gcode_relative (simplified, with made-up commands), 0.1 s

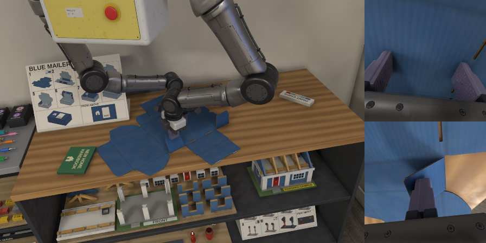R 122 -98 56, 9 12 -99, -60 -78 -15, 0. L 301 -47 15, 0 0 -100, 62 79 0, 94. Base. Camera -807 -489 824, 77 29 -58, 29 -95 -9

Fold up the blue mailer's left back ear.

T1 G91 G1 X2.9 Y4.2 Z-9.3
T2 G91 G1 X0.0 Y0.0 Z0.0 A0.0 B0.0 C0.0 S94.0
